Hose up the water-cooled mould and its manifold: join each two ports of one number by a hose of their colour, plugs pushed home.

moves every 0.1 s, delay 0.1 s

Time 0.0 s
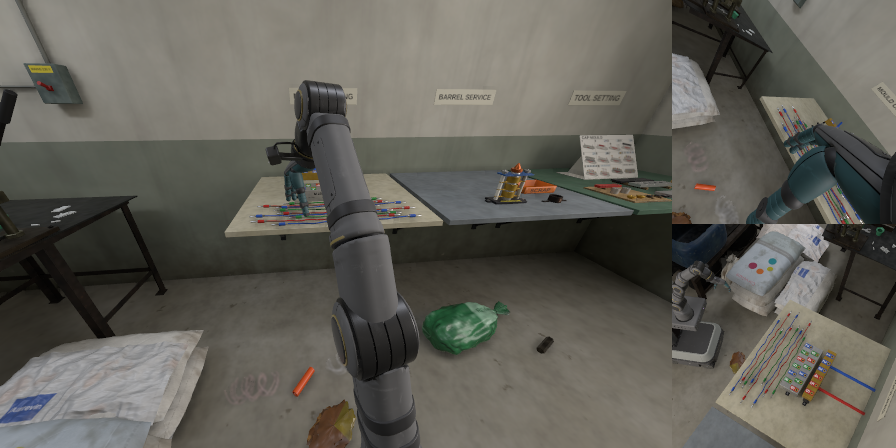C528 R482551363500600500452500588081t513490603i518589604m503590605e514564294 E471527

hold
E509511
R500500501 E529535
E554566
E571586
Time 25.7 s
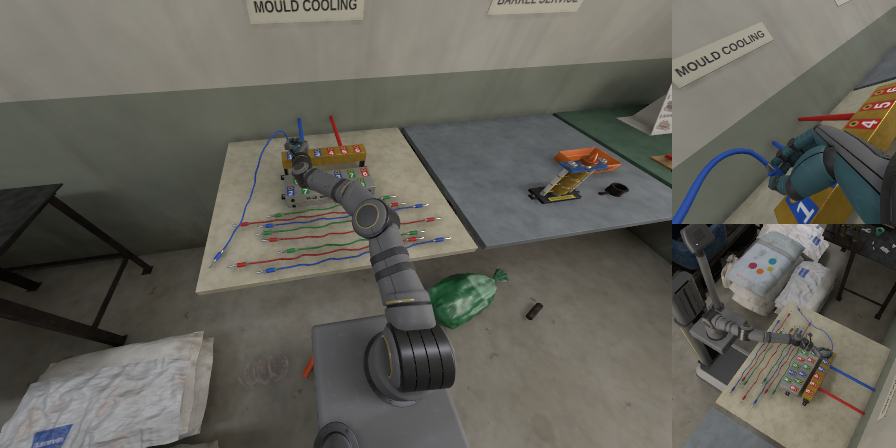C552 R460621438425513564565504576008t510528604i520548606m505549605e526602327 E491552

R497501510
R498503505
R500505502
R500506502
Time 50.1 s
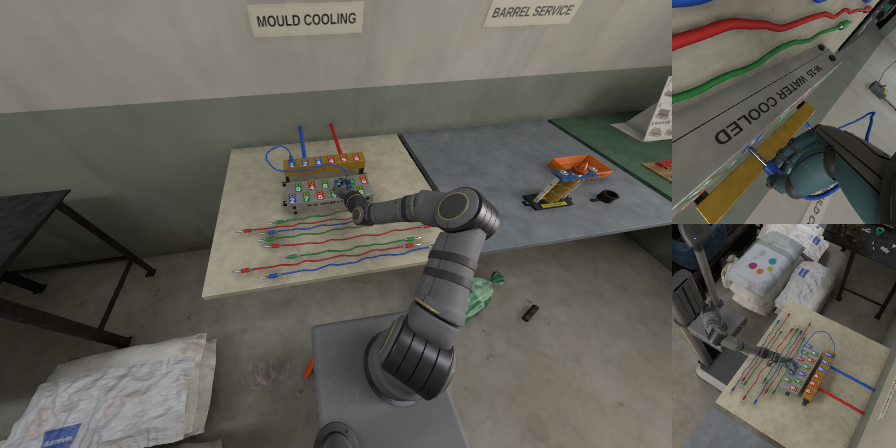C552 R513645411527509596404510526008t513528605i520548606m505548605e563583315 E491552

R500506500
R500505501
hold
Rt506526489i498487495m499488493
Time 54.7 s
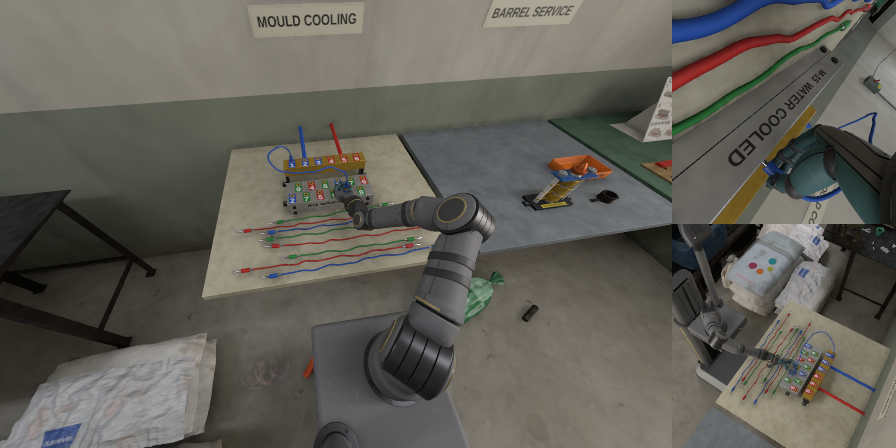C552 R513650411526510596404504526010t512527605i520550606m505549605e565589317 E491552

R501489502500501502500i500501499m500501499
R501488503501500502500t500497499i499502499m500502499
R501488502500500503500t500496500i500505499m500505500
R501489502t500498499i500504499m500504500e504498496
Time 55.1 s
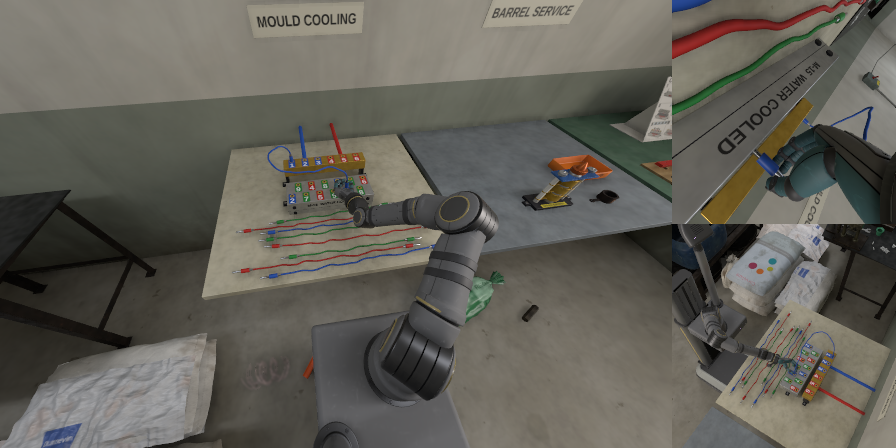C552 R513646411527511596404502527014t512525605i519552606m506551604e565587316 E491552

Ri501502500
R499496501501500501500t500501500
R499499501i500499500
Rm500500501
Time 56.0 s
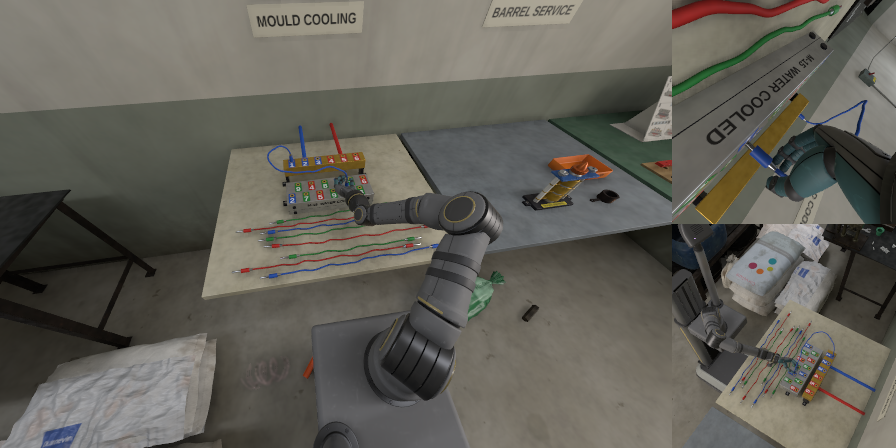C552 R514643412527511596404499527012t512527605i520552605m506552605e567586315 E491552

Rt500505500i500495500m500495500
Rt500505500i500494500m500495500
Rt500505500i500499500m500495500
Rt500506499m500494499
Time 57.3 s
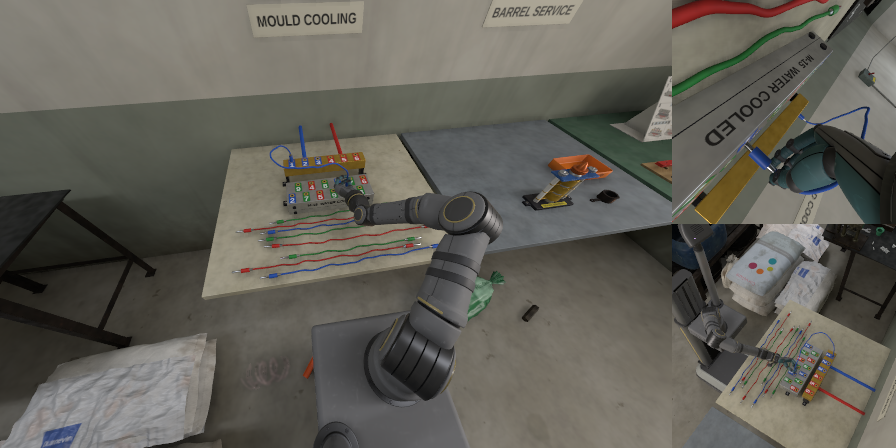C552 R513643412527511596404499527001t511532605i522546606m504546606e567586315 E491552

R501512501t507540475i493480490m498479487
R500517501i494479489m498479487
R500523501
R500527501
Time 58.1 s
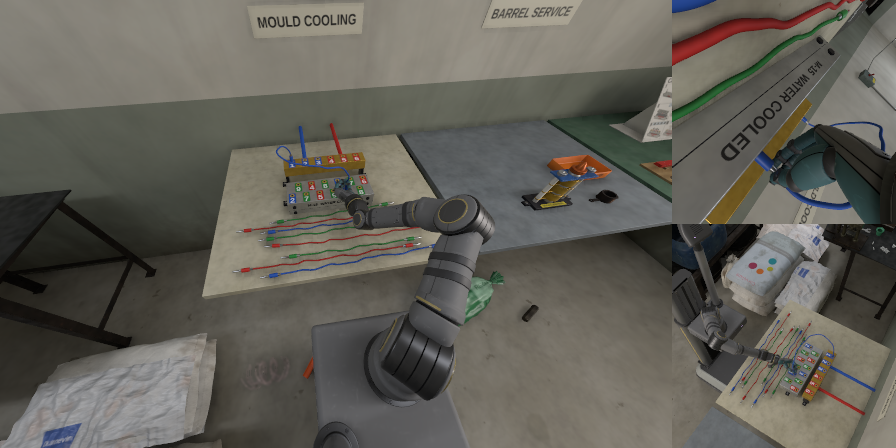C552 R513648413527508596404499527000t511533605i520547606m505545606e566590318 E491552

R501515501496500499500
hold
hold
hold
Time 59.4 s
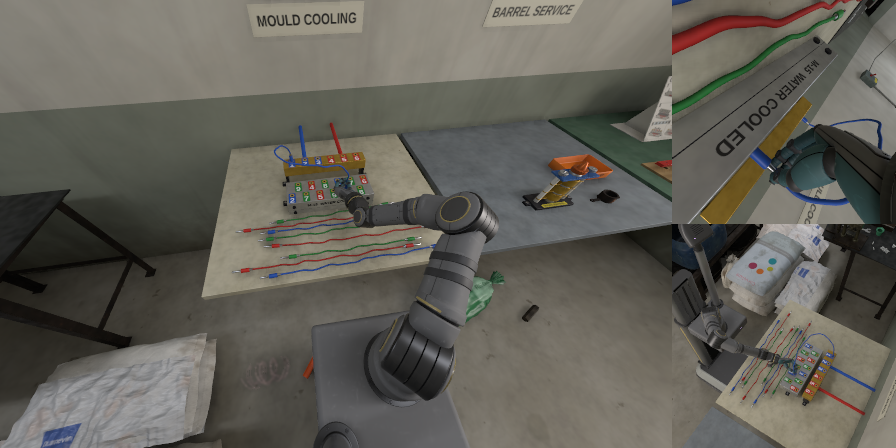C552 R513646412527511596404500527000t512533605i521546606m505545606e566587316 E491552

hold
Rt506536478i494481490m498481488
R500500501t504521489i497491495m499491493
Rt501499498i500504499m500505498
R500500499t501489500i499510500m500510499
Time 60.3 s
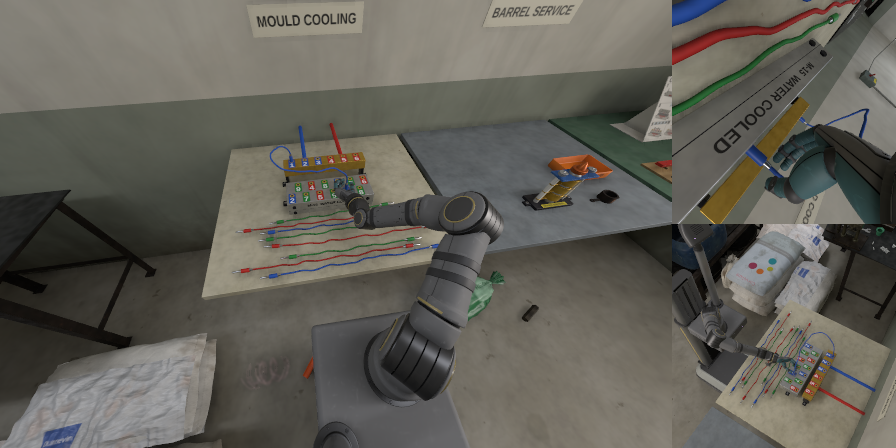C552 R514645408527511596404500527021t513523604i520556606m505557605e567585314 E491552

R534475469488506498500t500501500i500499500m500499500e501451454
R542487477483509497500e494457457
R545498485480511498500e490466464
R545503490480512500500t500501500
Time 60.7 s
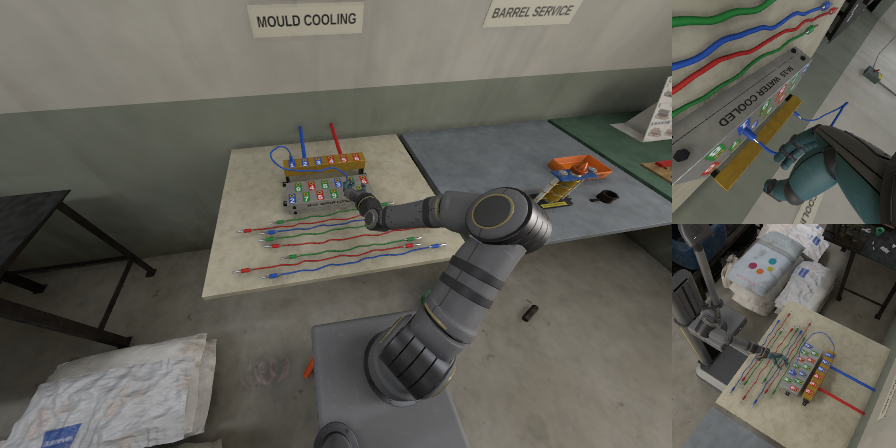C552 R524636396532521592405505532022t513522604i520557605m505557605e568569300 E491552

R543505493480514503500
R541505495482515506500
R538505496483515508500
R535506497484515510500
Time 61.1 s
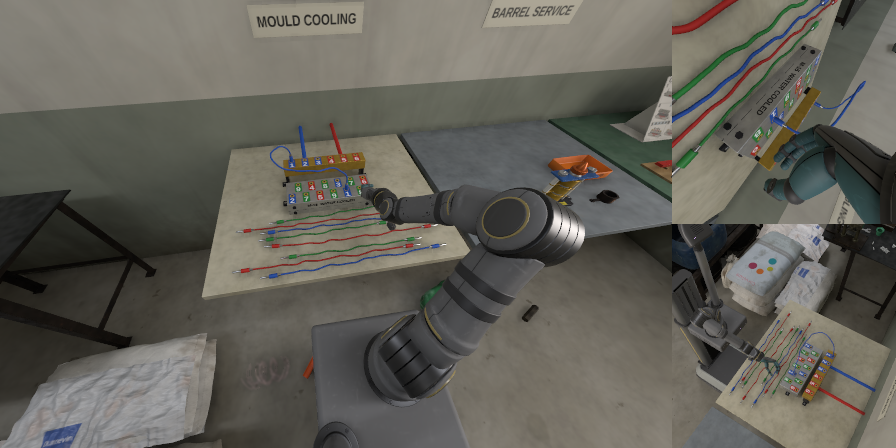C552 R540638392545542579411512544021t513522605i520556605m505556605e564561291 E491552

R533507498485515512500
R532508499486516513500
R530509500488516514500
R528510501489515515500
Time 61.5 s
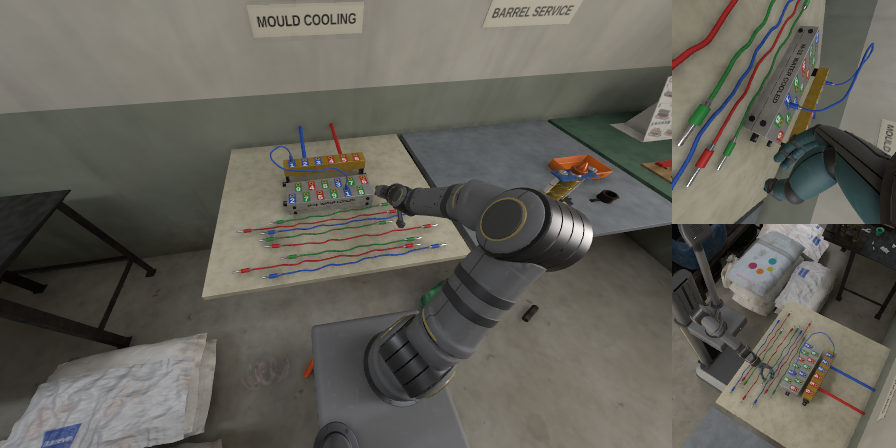C552 R552641391550561561419510558021t513523604i520556605m505556605e562559289 E491552

R527511501489515516500
R527512502489515516500
R525512503490515516500
R524513503491514517500
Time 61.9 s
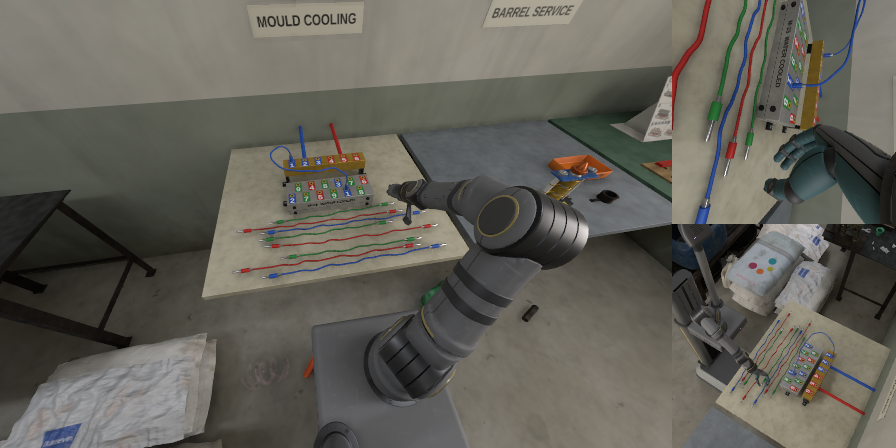C552 R562645390547577543429504571021t513523604i520556605m505556605e562560290 E491552

R524514503491514517500
R524515504491514518500
R522515505491514518500
R522515505492514518500
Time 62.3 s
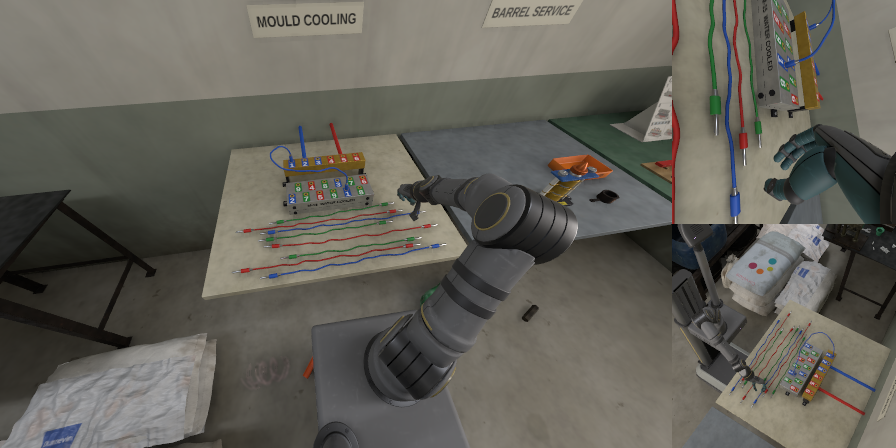C552 R570650390535590526442499581021t513523604i520556605m505556605e564563294 E491552

R521516505492513518500
R521516505493513517500
R519515505494512516500e508516513
R515513504495510513500e506514511
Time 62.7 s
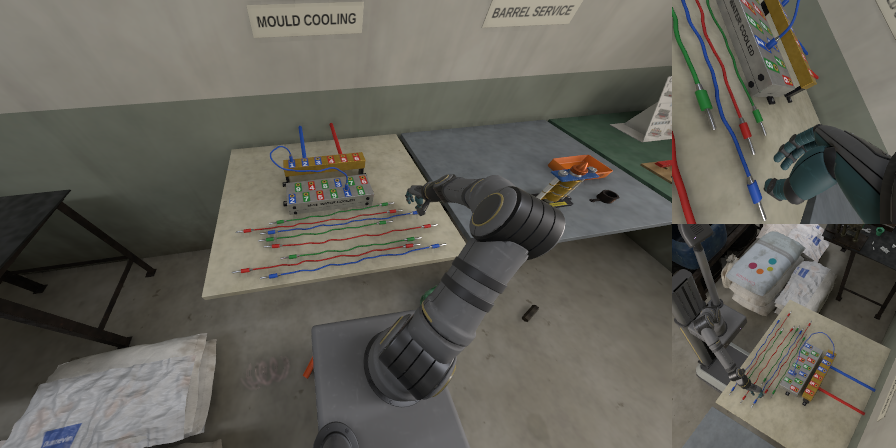C552 R577656391518598513456496590021t513523604i520556605m505556605e568569299 E491552

R509508503497506508500
R505504501498503504500
hold
hold
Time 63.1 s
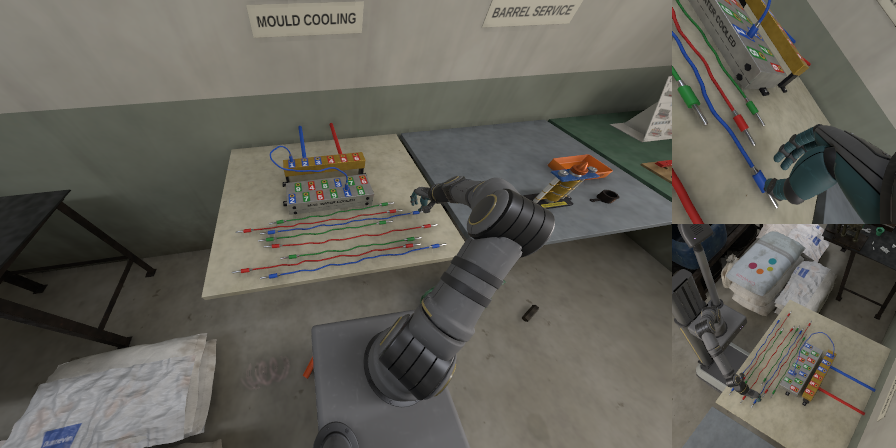C552 R581659392507600507465496594021t513523604i520556605m505556605e570572302 E491552

R499500501
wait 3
R500513503500498500500
R500525505500496500500
R500531505
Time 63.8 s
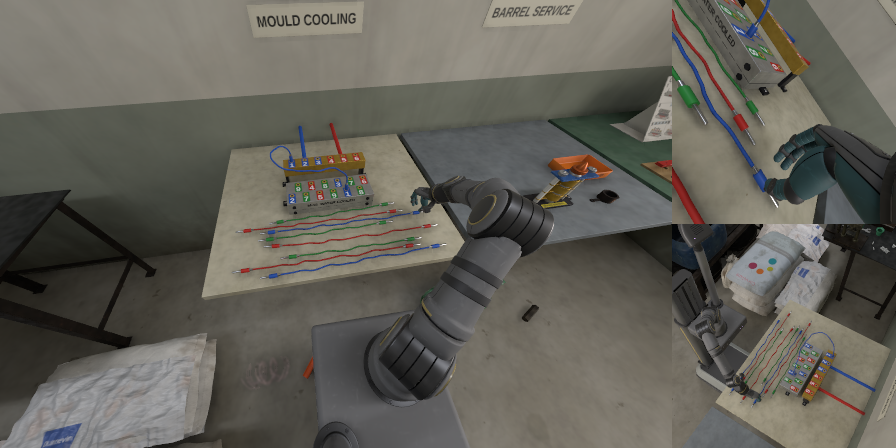C552 R581660392507600507465496594021t513523604i520556605m505556605e570573302 E491552

R500527503
R500518501
hold
hold
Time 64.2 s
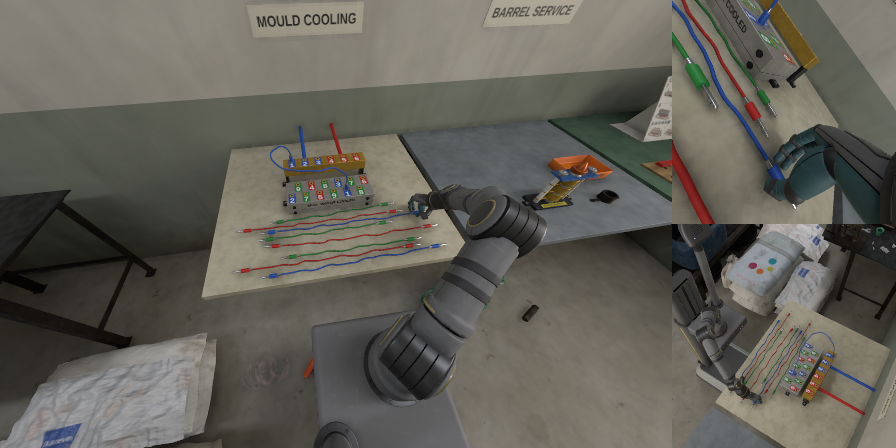C552 R581669394506600507462496592021t513523604i520556605m505556605e574579305 E491552

R500507501
hold
Rt500499501
hold
Rt500501501i500497500m500497500
R499504501t500504500i500494500m500495500
R499501501m500495500
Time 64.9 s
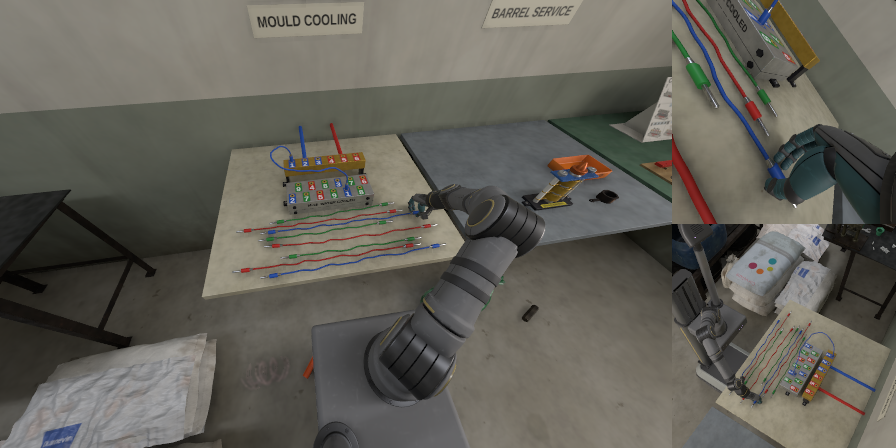C552 R581669394507600507462496593020t513523604i520556605m505556605e574579306 E491552

Rt500505500i500494500m500495500
Rt500506500i500494500m500495500
Rt500501500i500499500m500495500
R500503501m500495500
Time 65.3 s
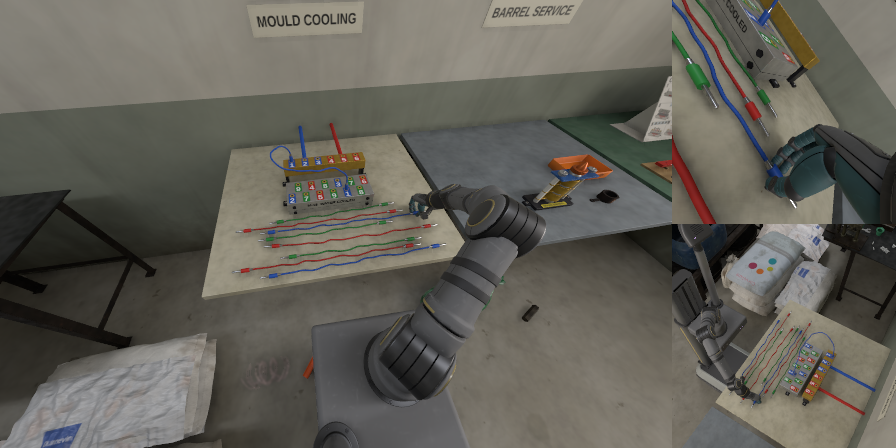C552 R581668393506600507462496592012t513525605i521550606m505550605e573578305 E491552

R500505501t500503499i499498499m500499500
R500507501t500509498i499494499m500499499
R500508500t501513497i499492498m500497498
R500510501t501515496i499492497m499495497
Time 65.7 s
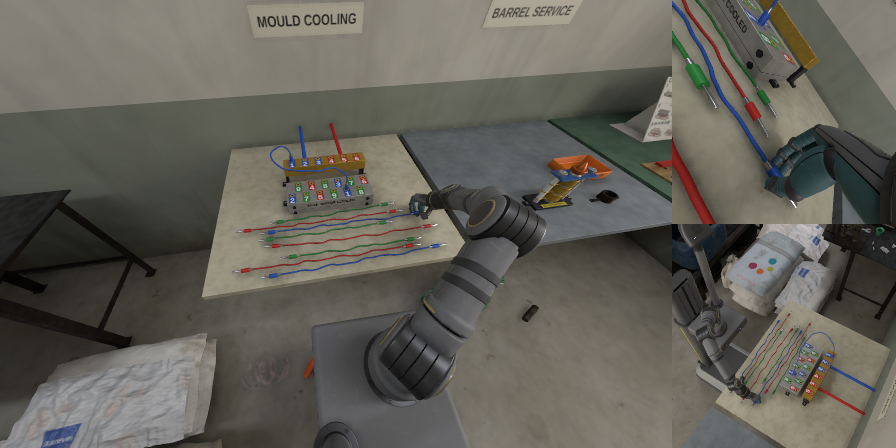C552 R581668394506600507462496592011t513525605i520550606m506548606e574579305 E491552

hold
hold
Ri498493498
hold
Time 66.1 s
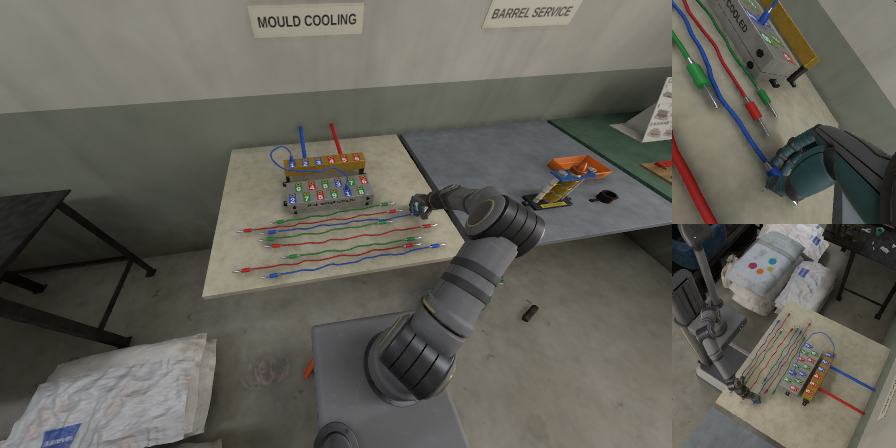C552 R581669394507600507462496593009t512526605i521548605m505547605e574579306 E491552

hold
R499511502
R499513502t501512497i499494498m500497499
Rt501511497i499495498
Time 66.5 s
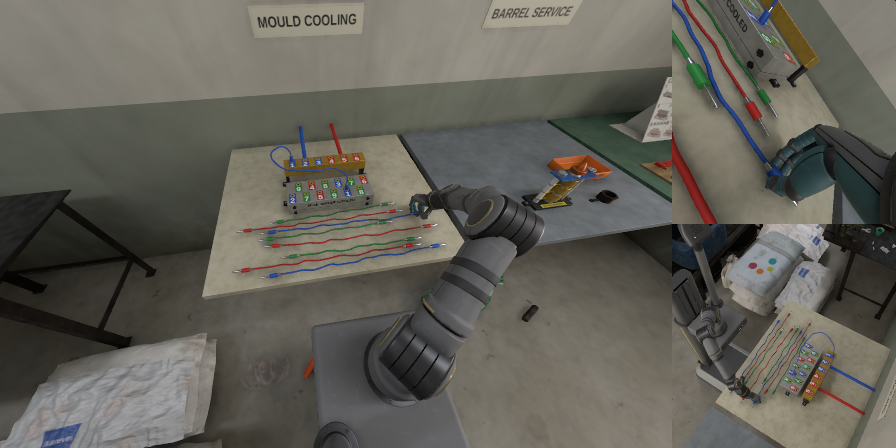C552 R581668394507600507462496593009t512526605i520548606m505547605e574579306 E491552

R500513501t501510497m500498499
Rt501509498
Ri499496499
Rm500498499
Rt501508499
hold
Rt501510498i499495498
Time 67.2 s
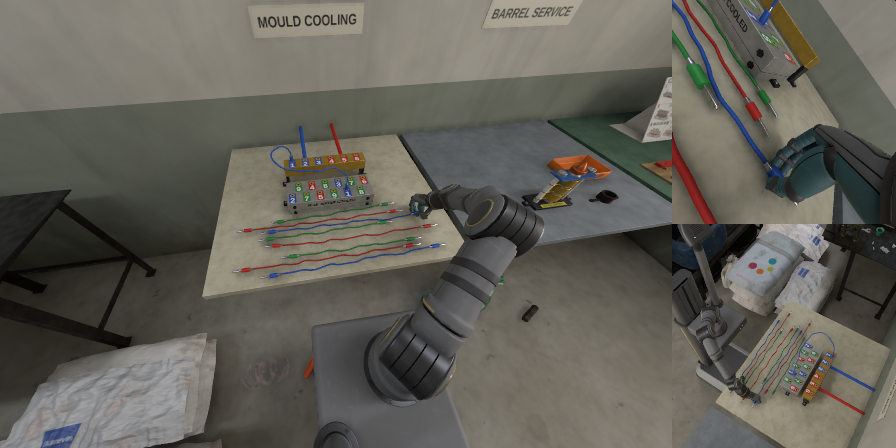C552 R581669394507600507462496593010t512525605i520548606m505547605e574579306 E491552

R500510501t502517495i499492497m500494497
R500508501t503525490i498488495m499490495
Rt503527490i497487495m499489495
R499506502t503527489
R498500501
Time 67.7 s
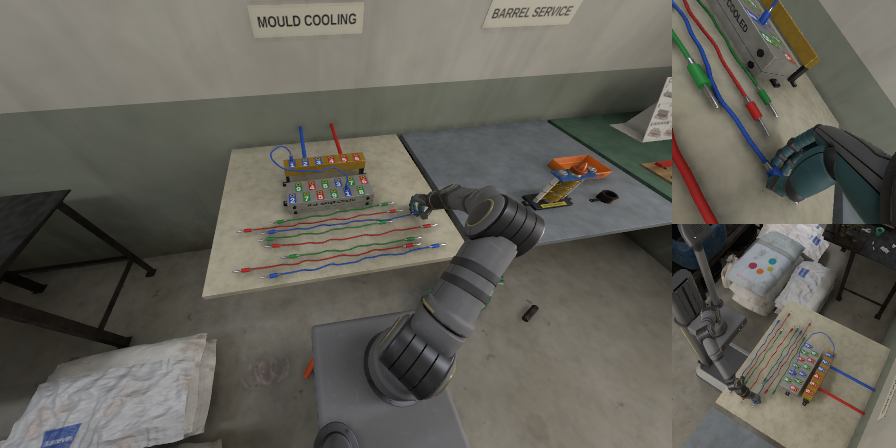C552 R581669394507600507462496593008t512526604i520547605m504547605e573579306 E491552

R495491501
R492475500
R490463499501500500500
R492468499
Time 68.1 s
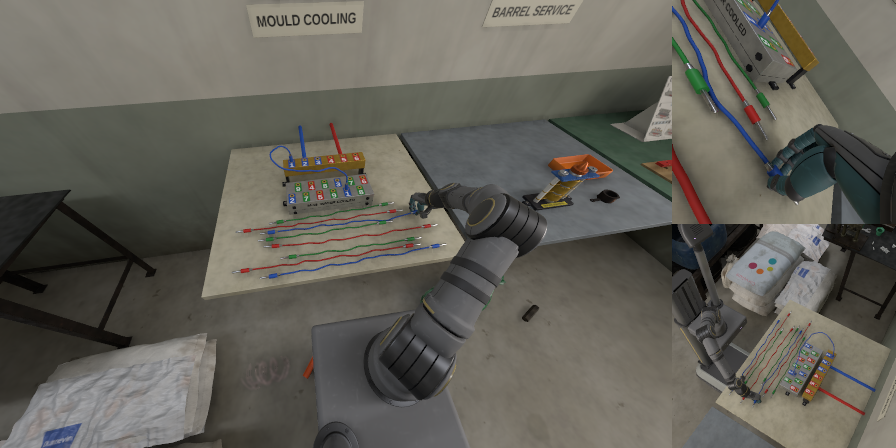C552 R580666393506600507462496592008t511527604i519548606m504547605e572577304 E491552

hold
hold
hold
hold
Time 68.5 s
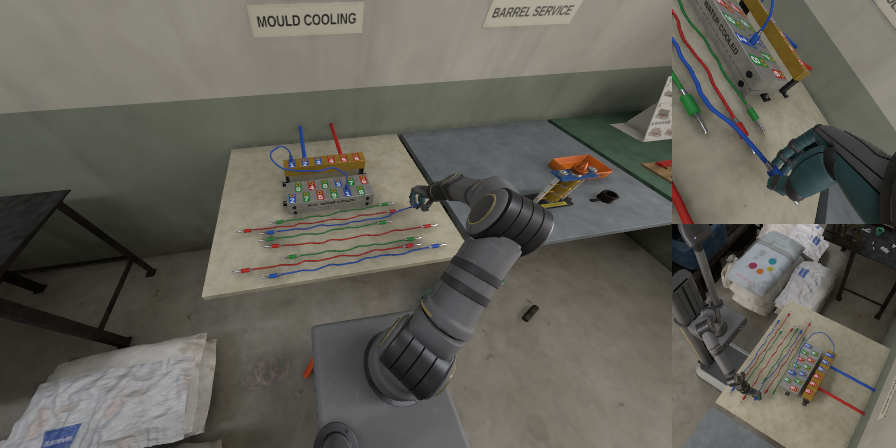C552 R578658393506600508462495592008t511527604i519548606m504547605e569572302 E491552

R490494499501506501500
R480488498502513501500
R471482496503519502500
R469480496504522502500
R468479496505522503500
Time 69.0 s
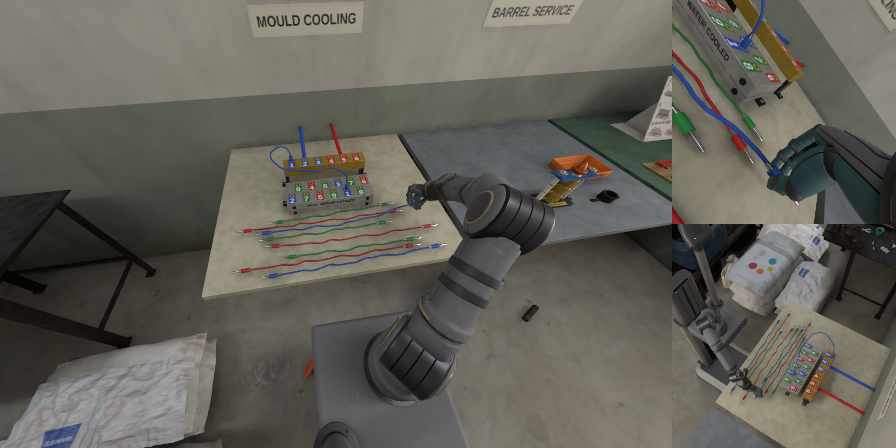C552 R573655392506599509473493596008t511527604i519548606m504547605e565567300 E491552

R466479496506522504500
R466479495507521505500
R465479495508521506500
R465480495510520508500
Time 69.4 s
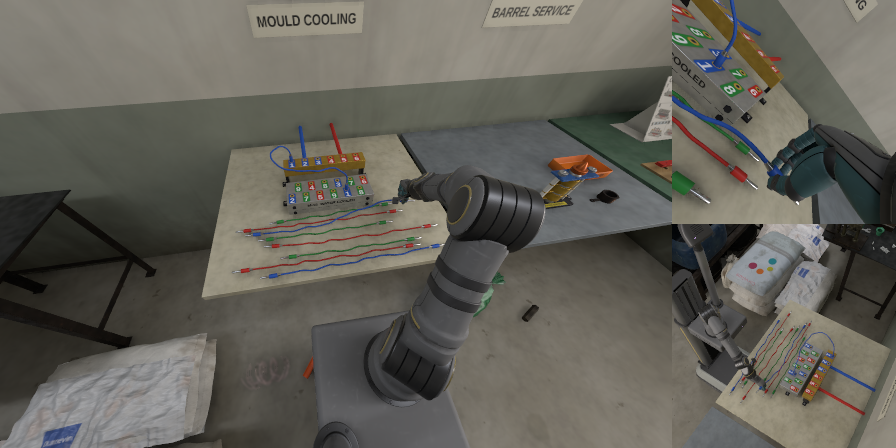C552 R562647391505599514500486599008t511527604i519548606m504547605e553559295 E491552

R464481495511519508500
R465482494512517510500
R464483494513515511500
R464484495513514512500
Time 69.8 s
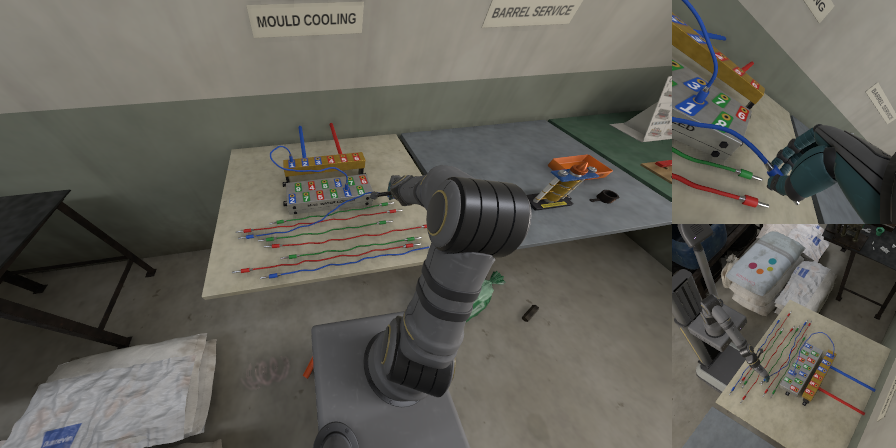C552 R549640389500597526524475594008t511527604i519548606m504547605e543554289 E491552

R463486495514512513500
R462487496514510515500
R462489495514508516500
R462490496514507517500
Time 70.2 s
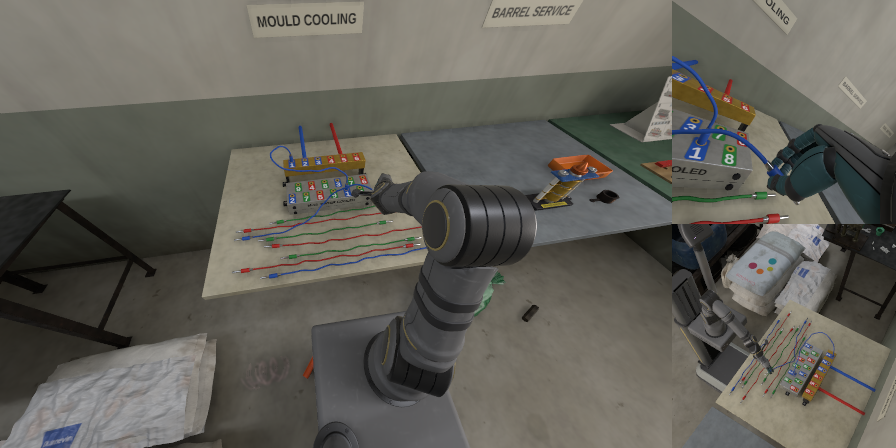C552 R537635387490590543543465583008t511527604i519548606m504547605e540552285 E491552

R463492496513506518500
R463493496513504519500
R464495497512502520500
R465496497512501520500
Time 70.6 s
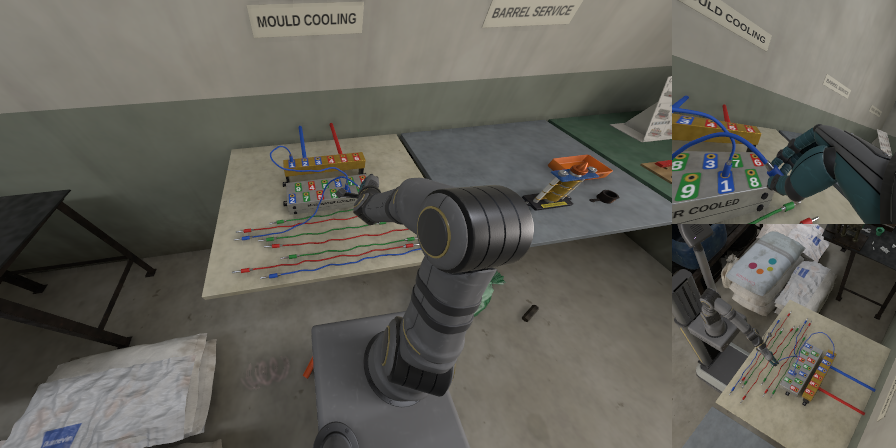C552 R524631386477578558556463574008t511527604i519548606m504547605e539552284 E491552

R465497498511500521500
R466498499510499521500
R467499500510498521500
R469499501509497521500e505509520
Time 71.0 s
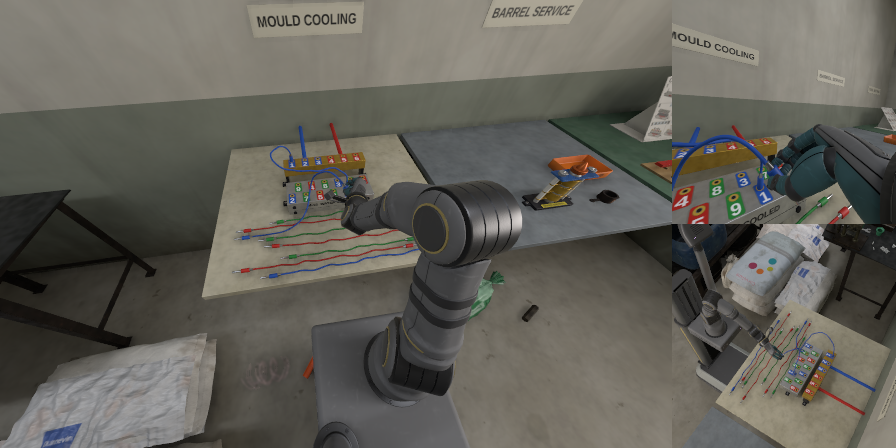C552 R511629385460562567565468569008t511527604i519548606m504547605e538553288 E491552

R470499502509497522500
R472499504509496522500
R472500505508496522500
R472500507508495521500
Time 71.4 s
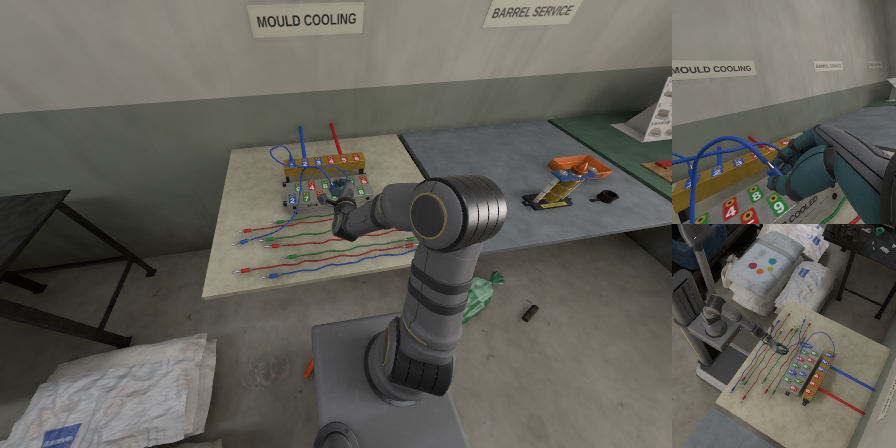C552 R500628386444542572570478568008t511527604i519548606m504547605e540557295 E491552

R472501510507495521500
R470502521507496520500
R470503533506496518500
R472504548504497512500
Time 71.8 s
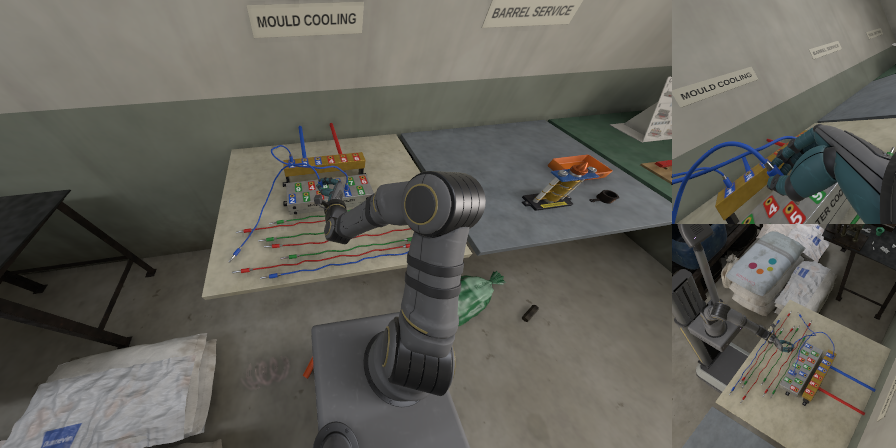C552 R490627389432520571570489570008t511527604i519548606m504547605e541563305 E491552

R477504558
R479504564t503525490m500489493
R481504566t504526489i498486494m500489494
R481504566
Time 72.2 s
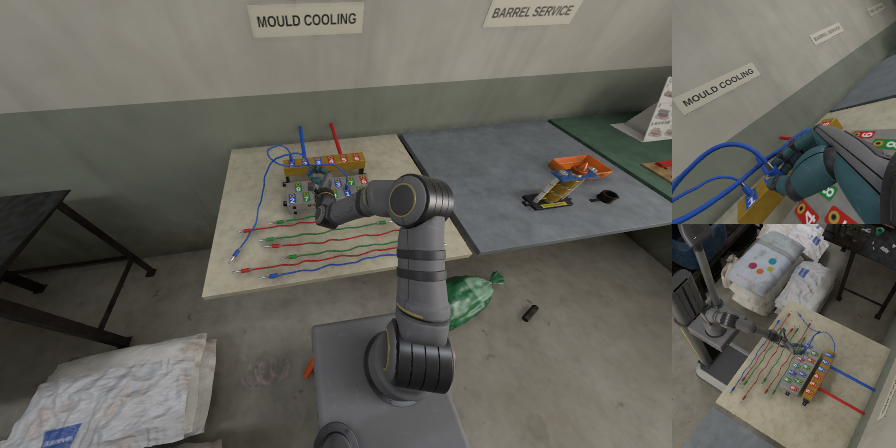C552 R481628407429510570570495572008t511527604i519548606m504547605e538575316 E491552

R482504564
R484505555
R488505543
R492504527
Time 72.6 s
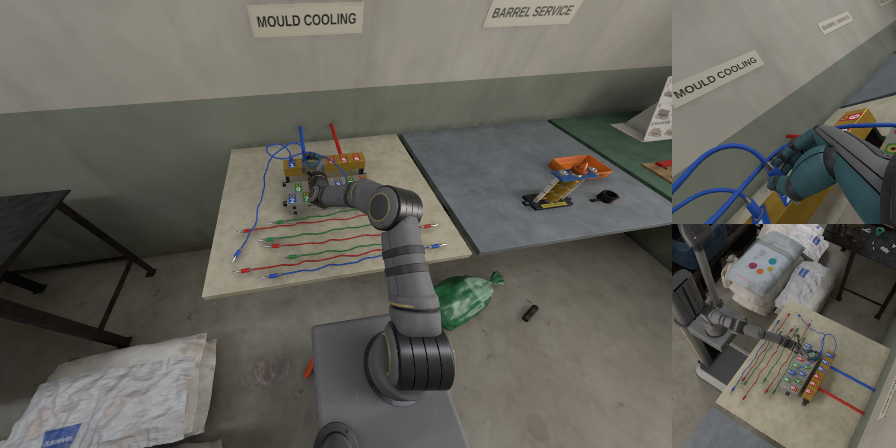C552 R475630428429510570569495572008t511527604i519548606m504547605e531590324 E491552

R496502514
hold
hold
hold
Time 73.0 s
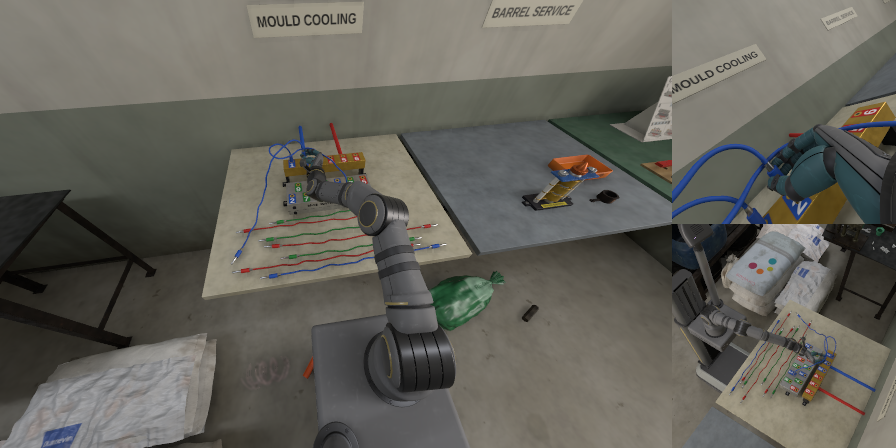C552 R473630435429510570570494572008t511527604i519548606m504547605e528596326 E491552

hold
R499501502
R498501507
R498501512499500501500
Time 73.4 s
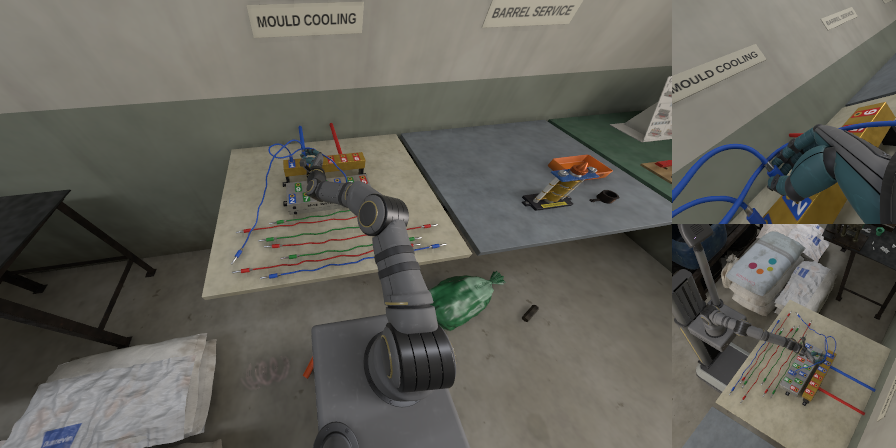C552 R473630435429510570570494572008t511527604i519548606m504547605e528596326 E491552

R497500516498500501500
R498500518498500502500
R498500518498500501500
R498501517498500501500
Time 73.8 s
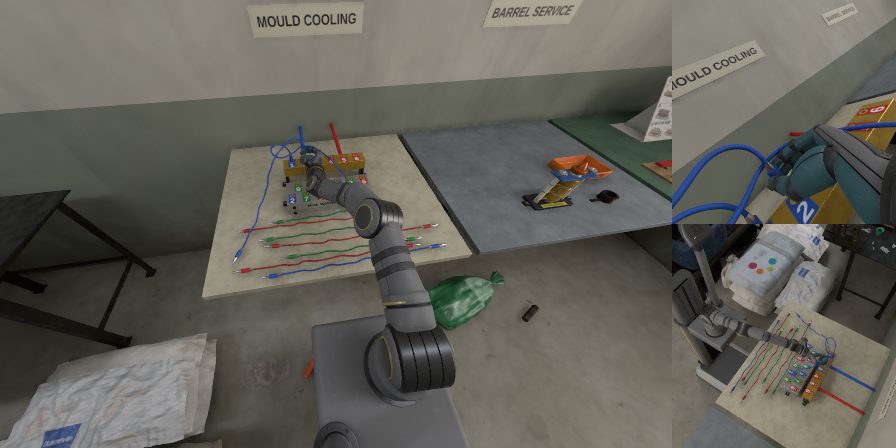C552 R473630439429510570570496572008t511527604i519548606m504547605e526600326 E491552

R498502512
R499504506499500501500
R499505502
R499505501
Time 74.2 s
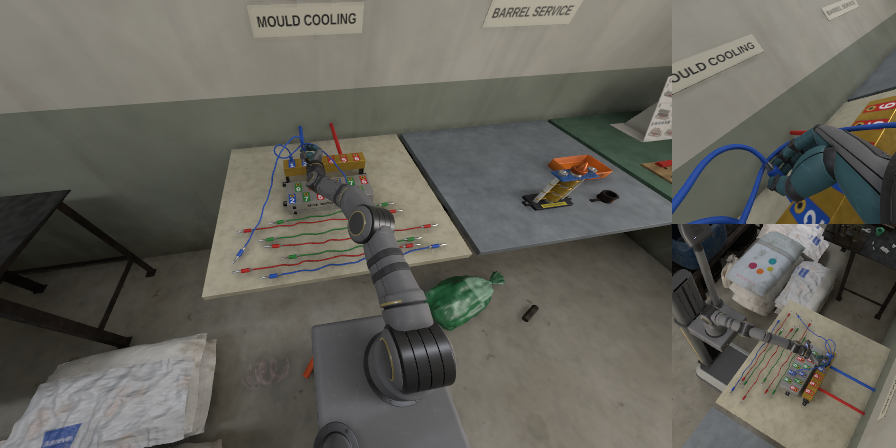C552 R472631443429510570570498572008t511527604i519548606m504547605e523605327 E491552

R499506502
R499506501
hold
hold
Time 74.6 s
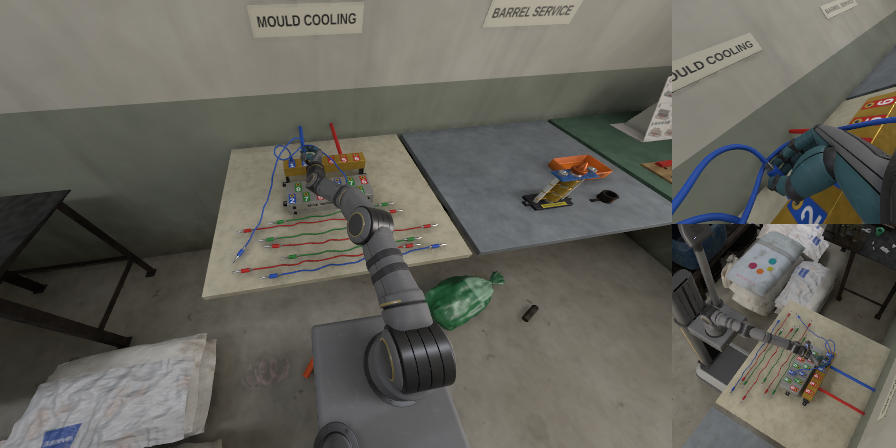C552 R472633443429510570570499572008t511527604i519548606m504547605e523607327 E491552

hold
R499501502
R499502502t506531486i498484493m500486493
R499506501t507539478i497479490m500482490
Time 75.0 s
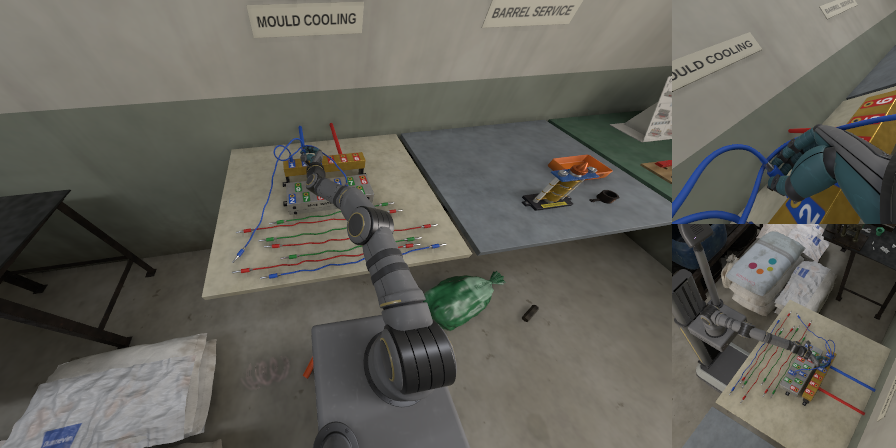C552 R472633443429510570570499572008t511527604i519548606m504547605e523607327 E491552

R500509501t508540476i496479489m500482489
R500512501500501500500t507541475i494479489m499481488
R500512502
R499511501
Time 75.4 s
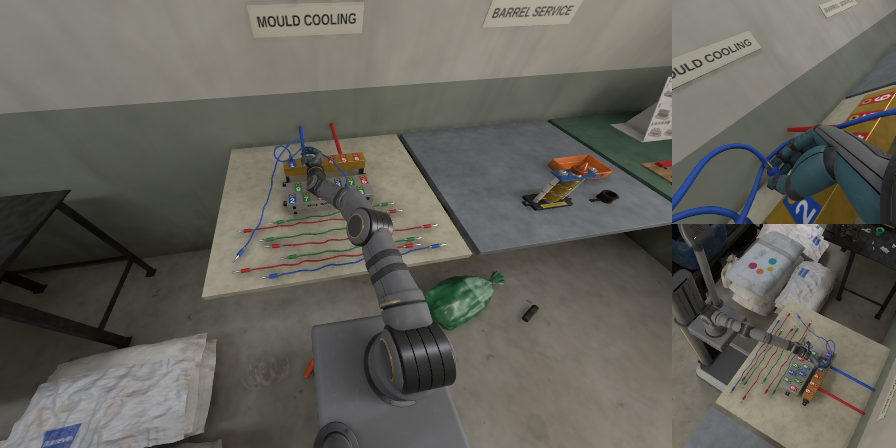C552 R472635443429510570570499571007t512527604i520547606m505547605e522608327 E491552

hold
hold
hold
hold
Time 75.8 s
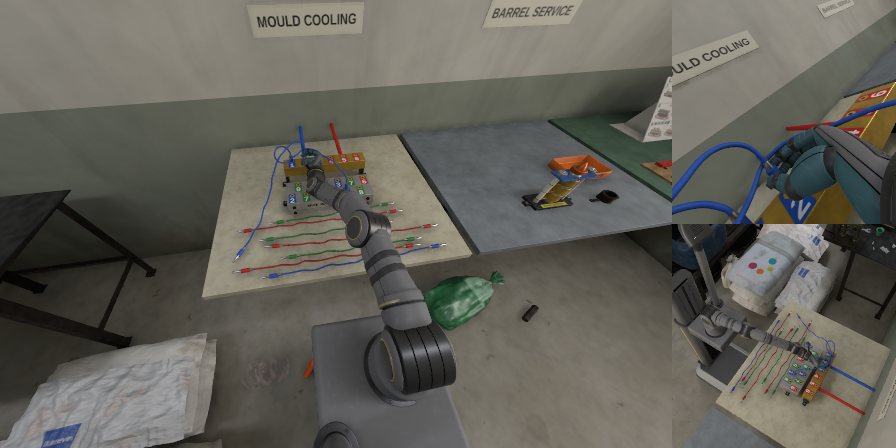C552 R472637443430510570571499571007t513527604i521547606m506547605e522610327 E491552

hold
R499502502t506540477m498482489
R499500502t504529487i496487494m499489494
R498497502t501508497i498500498m499502499
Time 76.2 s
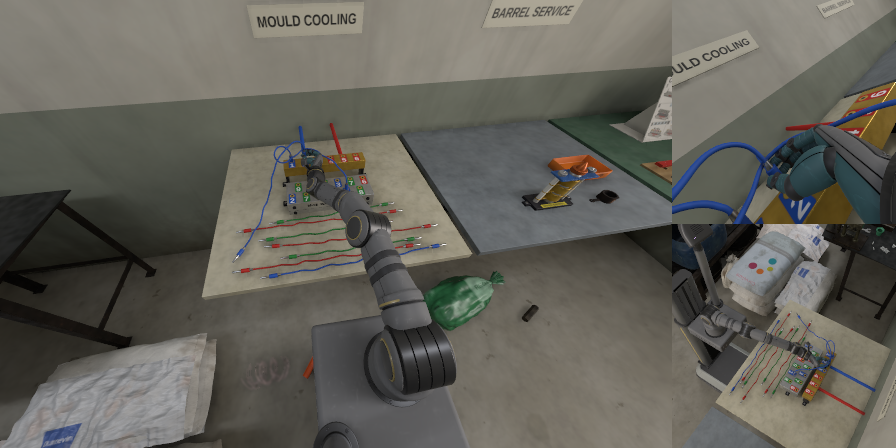C552 R472637443430510570571499571007t513527604i521547606m506547605e522610327 E491552

R498494501499500500500t500496500i500508500m500509501
R497491501t500495500i500509499m499509500
R497490501t501494500i500508500m499509500
Ri499506500m499503500
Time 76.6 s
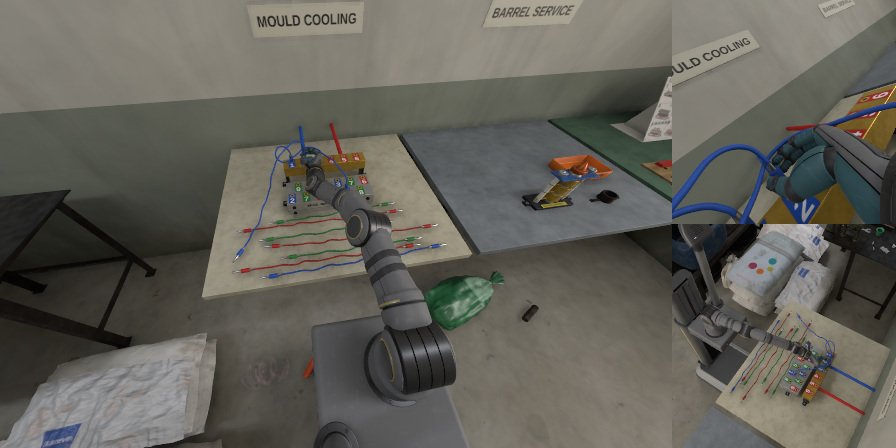C552 R472635443430510570571499571016t512525604i520553605m506554605e522609327 E491552

Rt500499500i499504500
R499500501m500499500
Ri500501500
Ri501500500
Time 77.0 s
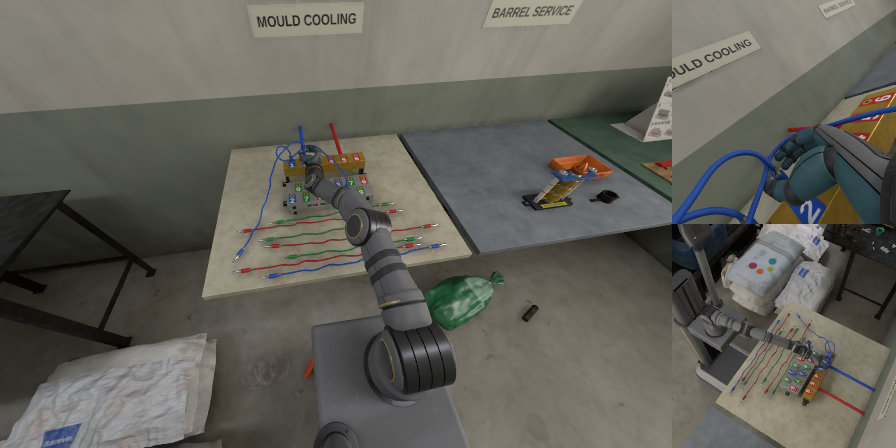C552 R471634443430510570571499571023t512522604i519559605m505557605e522608327 E491552

Ri501499500
Ri501498500
Rt500502500i500499500m500498500
R499498501i500496500
R499495500t500501500i500501500m501500500
R499492500t501510497i499496499m500496498
R499491500t500501500i500499500m500499500
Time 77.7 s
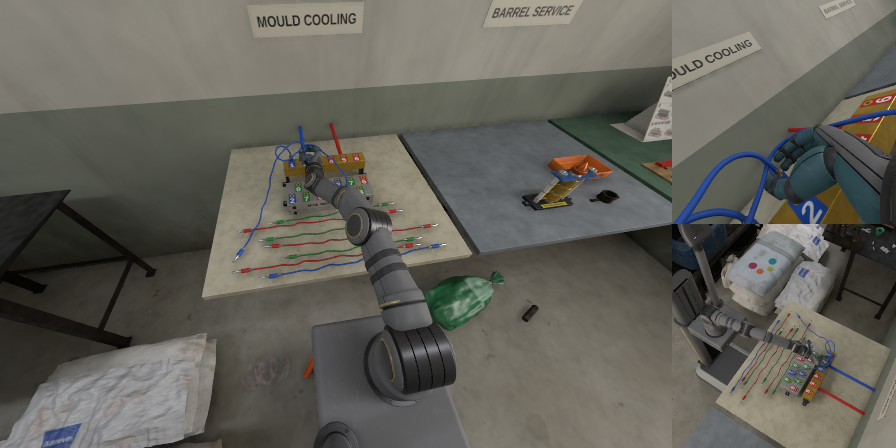C552 R471633443430510570571499571020t513524604i520557605m505555605e522607327 E491552

Rt501507498i500497499m500497499
Rt502516494i499491498m500492497
Rt504528487i498486495m499486494
R500500501t503522490i498488497m499489496
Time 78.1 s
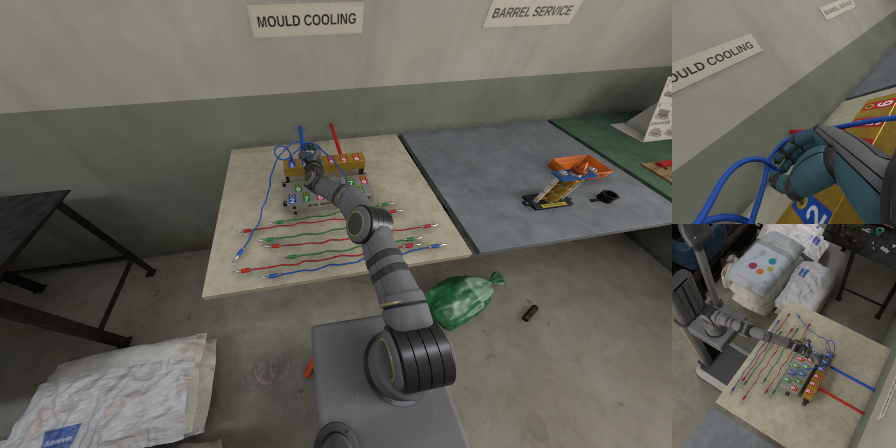C552 R471631443430510570571499571004t513534601i519551604m506550603e522605326 E491552

Rt499488504i501505503m500505503
Rt500486504i502506503m500506503
Rt500484503i502507502
Rt500499502i501499501m500499501
